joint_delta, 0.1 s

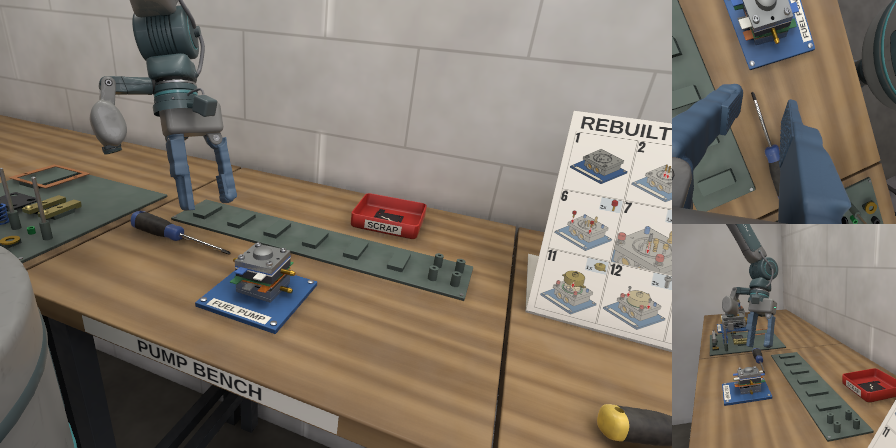R joints -8 37 114 -21 49 -30, 454 -6 96, -27 -30 -91, -80 59 4, 46. Torso joints 291. Base. Camera -51 -417 372, 85 30 -43, 36 -93 7

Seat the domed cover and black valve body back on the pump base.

R477449571559338285500 B500500500
